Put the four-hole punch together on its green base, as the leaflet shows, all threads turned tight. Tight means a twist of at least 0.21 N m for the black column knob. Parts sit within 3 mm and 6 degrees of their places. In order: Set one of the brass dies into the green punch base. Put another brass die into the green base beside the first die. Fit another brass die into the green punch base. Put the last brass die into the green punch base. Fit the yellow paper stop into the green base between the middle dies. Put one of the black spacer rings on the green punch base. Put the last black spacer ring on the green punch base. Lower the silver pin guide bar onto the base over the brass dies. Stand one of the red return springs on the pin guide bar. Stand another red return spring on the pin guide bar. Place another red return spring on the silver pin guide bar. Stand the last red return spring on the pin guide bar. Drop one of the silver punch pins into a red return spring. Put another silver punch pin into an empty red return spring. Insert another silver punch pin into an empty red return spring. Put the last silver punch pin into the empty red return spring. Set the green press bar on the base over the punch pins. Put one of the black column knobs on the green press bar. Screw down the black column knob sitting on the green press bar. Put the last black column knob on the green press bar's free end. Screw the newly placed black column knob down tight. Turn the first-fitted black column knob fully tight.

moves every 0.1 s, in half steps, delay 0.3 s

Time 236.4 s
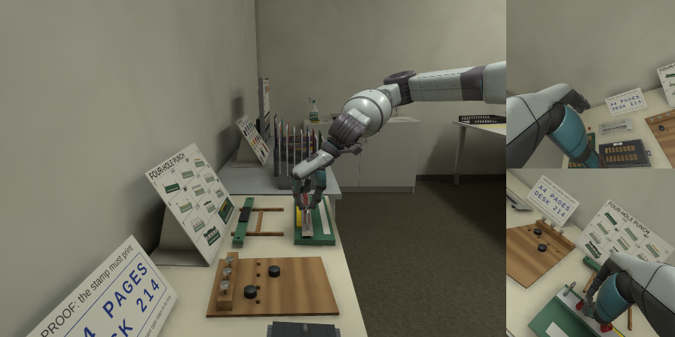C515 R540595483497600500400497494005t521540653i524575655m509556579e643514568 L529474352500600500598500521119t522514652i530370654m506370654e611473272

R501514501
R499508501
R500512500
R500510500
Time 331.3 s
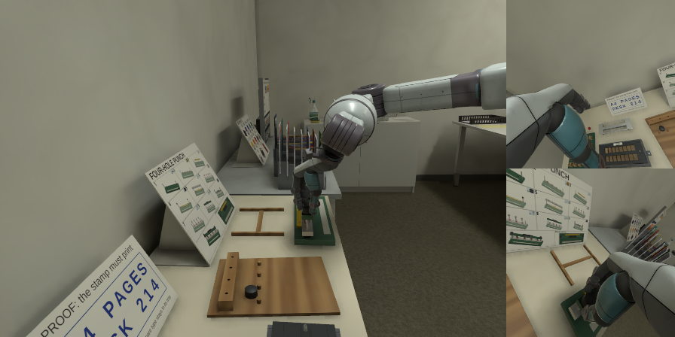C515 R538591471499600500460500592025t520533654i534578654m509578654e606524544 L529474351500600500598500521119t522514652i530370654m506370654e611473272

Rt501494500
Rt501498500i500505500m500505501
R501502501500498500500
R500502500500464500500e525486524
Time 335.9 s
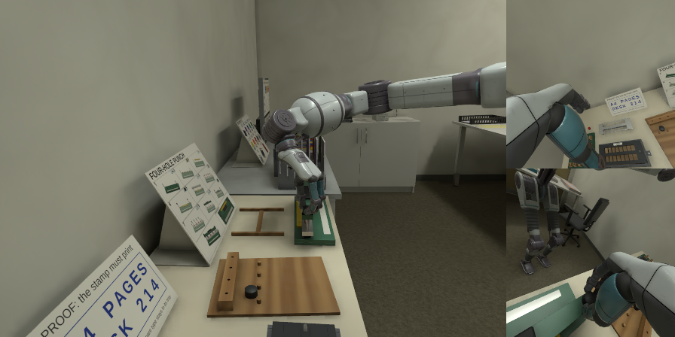C515 R538592470500600501546501411021t522537653i534578654m508578654e615520552 L529474351500600500598500521119t522514652i530370654m506370654e611473272

R500500500497572503500
R499500501499566501500t501510498m500494498
R499498501499564501500i499494499
R500500500499562501500t500509498m500495498
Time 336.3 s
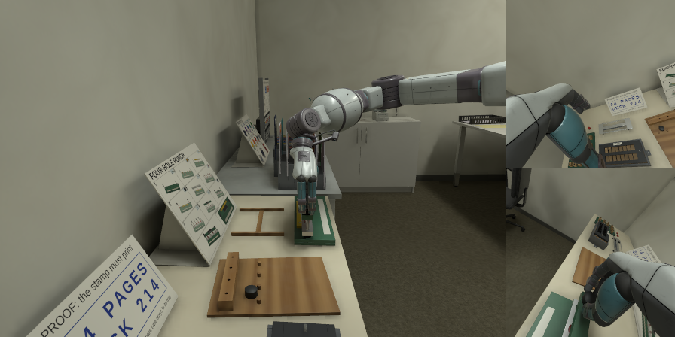C515 R538592471501600501471501404021t522537653i534578654m509578655e630517562 L529474351500600500598500521119t522514652i530370654m506370654e611473272

R500500500499562501500i499495499m500496498
R500500500499562501500t500507499i499496499
R500500500500564503500t500505499i499497499m500497499
R500500500500566503500
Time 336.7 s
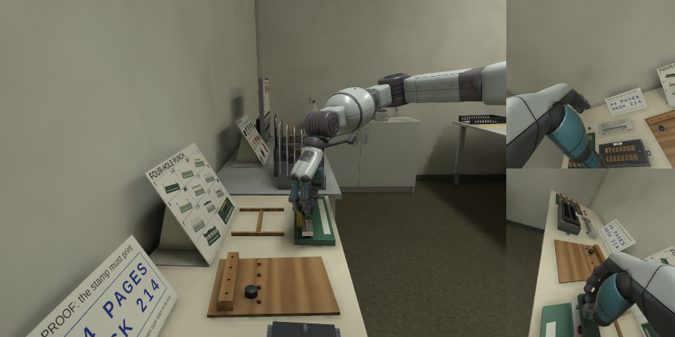C515 R538592471501600501430501428021t522536653i534578655m509578655e637515565 L529474351500600500598500521119t522514652i530370654m506370654e611473272

R499500501500568503500t500504499m500498499
R497500500500574500500i499497499e463510481
R497500500500584500500t500504499m500498499
R497500500501594501500t500505499e427514460
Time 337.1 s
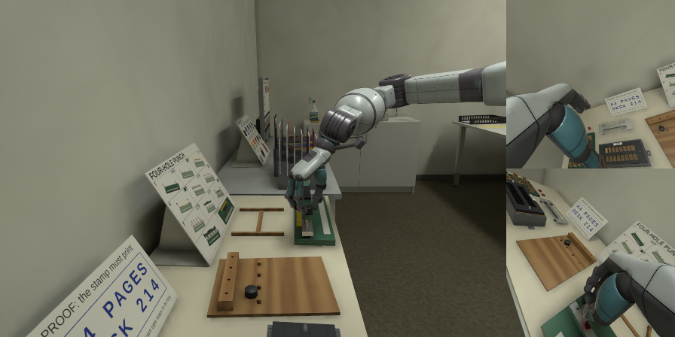C515 R538592471501600500405501467022t522536653i534579655m509578655e637517565 L529474351500600500598500521119t522514652i530370654m506370654e611473272

R499502499501604501500t501508498m500498500
R499500499501610499500t501509498i499496499
R499502499503614497500t502510498e397530420
R499502499503604497500t502507498i500498499
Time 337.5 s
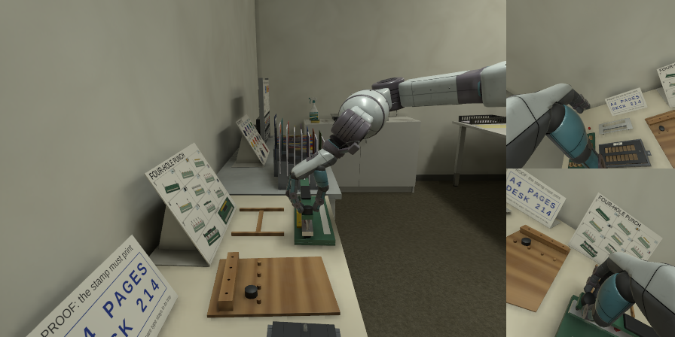C515 R538592471500600499404500527023t521534653i534578655m509577654e627519560 L529474352500600499598500521119t522514652i530370654m506370654e611473272

R499500499503564497500t501502500i501500500m500500499
Rt501500500i500501500m500501500
Rt501499500i500502500m500501500
Rm500501500
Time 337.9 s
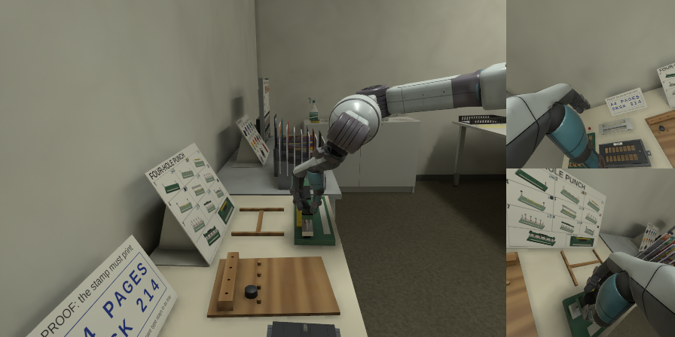C515 R538591471499600498451501587022t520534653i533577654m509576654e609526546 L529474351500600499598500521119t522514652i530370654m506370654e611472272

Rt501500500i500502500m500502500
R499502499501500499500t501497500i500504500m500504500
Rt502494500i500507500m500508500
Rm500507500
